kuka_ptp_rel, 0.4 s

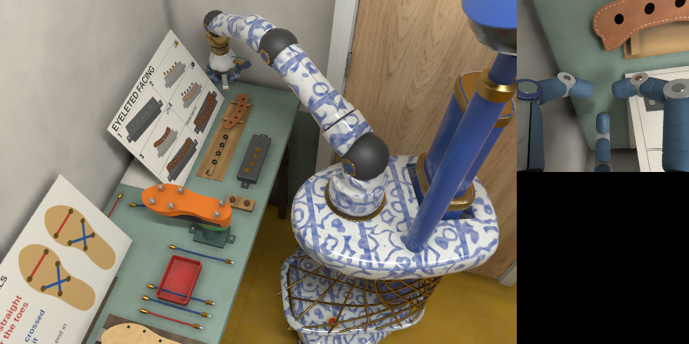R joints 55 64 -3 52 0 65 -87, 390 -530 50, -5 -3 -100, 86 50 -5, 38, tips 0 -19 132, 17 10 133, -37 21 141. Torso joints 530. Base. Camera 328 662 1178, -1 -58 -81, -100 7 -3

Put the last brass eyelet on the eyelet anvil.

GRIP(49.7)
SET_middle({middle_x -10.0, middle_y 5.4, middle_z 3.2})
